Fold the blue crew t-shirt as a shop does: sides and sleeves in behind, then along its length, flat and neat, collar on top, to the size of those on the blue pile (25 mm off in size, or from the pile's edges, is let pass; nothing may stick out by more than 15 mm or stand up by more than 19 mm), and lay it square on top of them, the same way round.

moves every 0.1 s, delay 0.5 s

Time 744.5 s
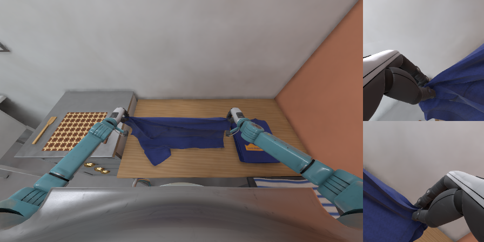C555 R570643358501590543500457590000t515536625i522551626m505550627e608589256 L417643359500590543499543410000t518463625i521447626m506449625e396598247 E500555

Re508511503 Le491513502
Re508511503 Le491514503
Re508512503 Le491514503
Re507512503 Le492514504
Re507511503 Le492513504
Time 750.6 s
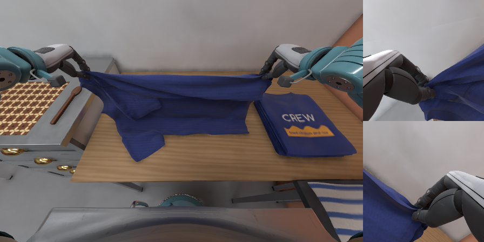C555 R570562343500590543500457590000t515536625i522551626m505550627e625557260 L417562344501590543499543410000t518463625i521447626m506449625e374567256 E500555

R500515516 L500514516
R500516517 L500515516500499500500
R500516517 L499516517
R501516517 L500516518
R500517518 L500517518
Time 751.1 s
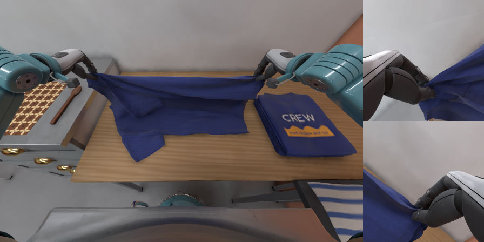C555 R570568350500590543500457590000t515536625i522551626m505550627e622561263 L417569351500591542499542409000t518463625i521447626m506449625e377571258 E500555

R500517519 L500518518
R500518519 L500518519
R501518519 L500518520
R501518520 L500518520
R500518520 L499518520
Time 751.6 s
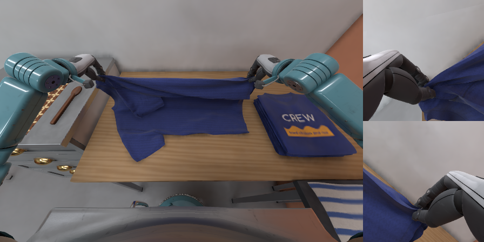C555 R570577360501590543500457590000t515536625i522551626m505550627e618566266 L417577361500591542500542409000t518463625i521447626m506449625e382575262 E500555

R500519520500500500500 L500519520
R500519520 L500519520
R500519521 L500519520
R500518520 L499518520
R501518520 L500518520
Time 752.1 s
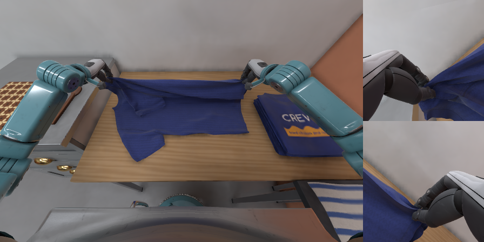C555 R570587370500591542500458591000t515536625i522551626m505550627e612571270 L417587371500591542500542409000t518463625i521447626m506449625e387579267 E500555

R501518520e489503511 L500518519
R500518519e489502512 L500518519
R500517519 L500518519
R500517518 L500516519500500500500
R501516518 L499516518
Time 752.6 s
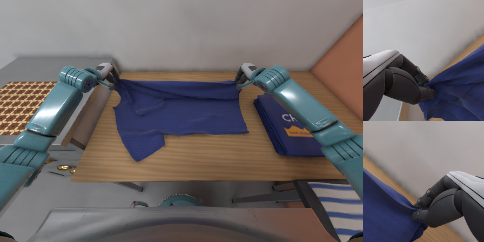C555 R570597381500591542500458591000t515536625i522551626m505550627e606574275 L417597382500591542500542409000t518463625i521447626m506449625e394581273 E500555

R501516518 L500516517
R500515517 L500515517
R500514516 L499514517
R500513516 L499513516
R501512516 L500512515
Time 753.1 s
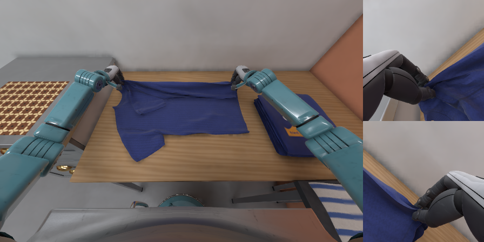C555 R570606391500591542500458591000t515536625i522551626m505550627e598575281 L417606392500591542500542409000t518463625i521447626m506449625e401581279 E500555

R500511515 L500511515
R500510514 L500510515
R500509513 L500510514
R501509513 L500509513
R500509512499500500500 L501509512499501500500
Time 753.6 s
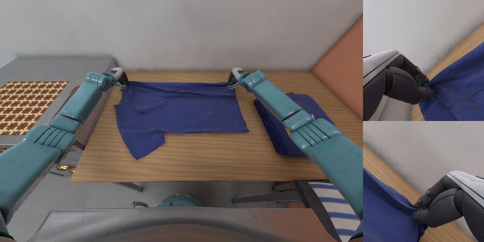C555 R570613400500591542500458591000t515536625i522551626m505550627e590574288 L417613401500591542500542409000t518463625i521447626m506449625e409577287 E500555

R500507510 L500507510500500500500e532468524
R501503506500501500500 L498503505e524476516
L497501500500499501500e510490506
Le502498501
hold
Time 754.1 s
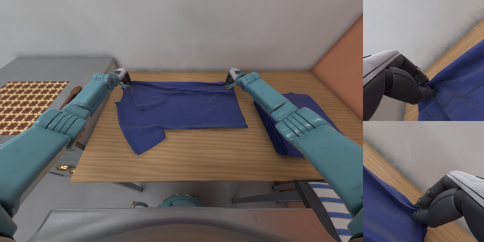C555 R570618407500591542500458591000t515536625i522551626m505550627e579570295 L418619408501591542499542409000t518463625i521447626m506449625e419569296 E500555

hold
L500501500
hold
Li500503498m498491500
Li499491501
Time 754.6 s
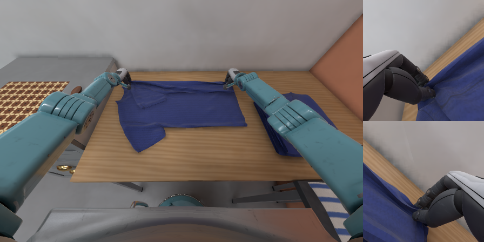C555 R570619408500591542501458591000t515536625i522551626m505550627e575568297 L418619409500591542500542409000t518463625i521447626m506449625e425563300 E500555

Li499491501m499491500
Li499491500m500490499
Li500491499m500490499
Li500492499m500489499
Li500492498m500488499
Li500493498m500487499
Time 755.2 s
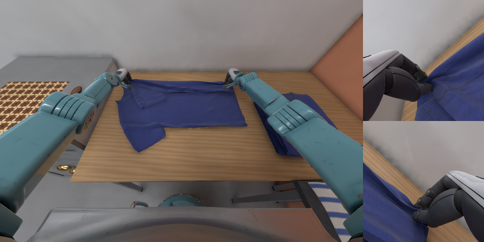C555 R570619408500591542501458591000t515536625i522551626m505550627e575568297 L418620409500591542500542409000t519444619i521429628m504434627e425563300 E500555

hold
Li500498499
hold
hold
Ri496476488m500488493
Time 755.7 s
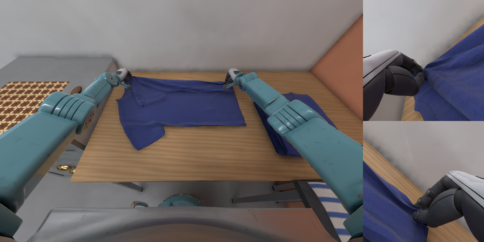C555 R570619408500591542501458591000t515536625i522551626m505550627e575568297 L418620409500591542500542409000t520426607i521411626m504414626e425563300 E500555

Ri498509502m500509500
Rt505539480
Ri498509502m502509500
Ri499509500m501509499
Ri500509500m500509498
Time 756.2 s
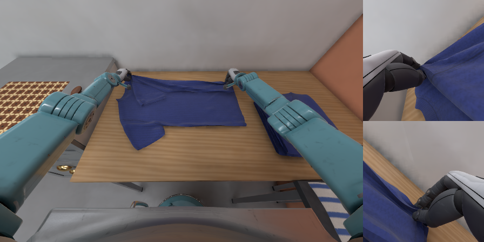C555 R570619408500591542501458591000t515536625i522551626m504550627e575568297 L417620409500591542500542409000t521424605i521409625m504410626e425563300 E500555

Ri500509500m500510498
Ri500509499m500511499
Ri500509499m500513499
Ri500509498m500514499
Ri500509499
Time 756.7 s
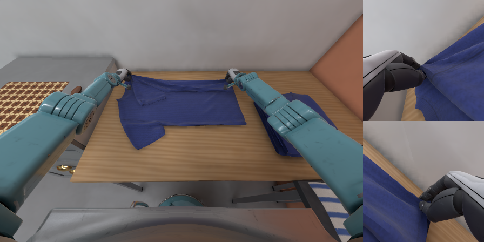C555 R570619408501591542501458591000t516560615i521576629m504570627e575568297 L418620409500591542500542409000t521424605i521409625m504410626e425563300 E500555

Ri500509498
Ri500509498
Ri500509498
Ri500508497
Ri500508497
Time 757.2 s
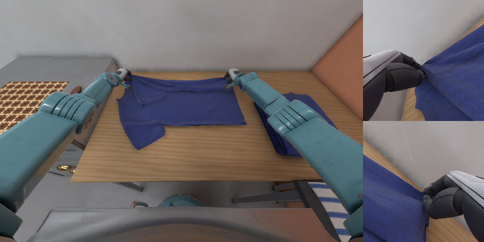C555 R570619408501591542501458591004t519571608i522590628m504589625e575568297 L418620409500591542500542409000t521424605i521409625m504410626e425563300 E500555

Ri500506498
Ri500507498
hold
Ri500502499
Ri500499500
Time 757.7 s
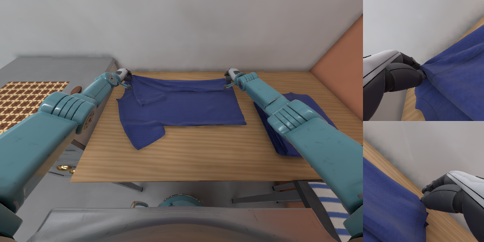C555 R570619408500591542501458591005t520575605i522600626m504590625e575568297 L418620409500591542500542409000t521424605i521409625m504410626e425563300 E500555

Ri500497501 Lt494508505i500498501m500484500
Ri500495501 Li500496501m500483499
Lt495508505i500496501m500485499
Ri500497500 Lt497509504i500494499m500493499
Ri500496500 Lt498507503i500493499
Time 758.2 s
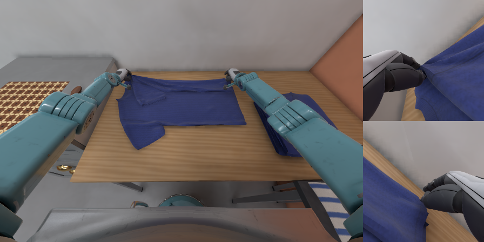C555 R570619408500591542501458591008t520575605i522605624m504590625e575568297 L418620409500591542500542409000t521424605i521409625m504410626e425563300 E500555

Ri500495500 Li500493499
Ri500494500 Lt500502501i500495499
Ri500495500 Lt501501501i500494498
Lt504501501
Lt504501501
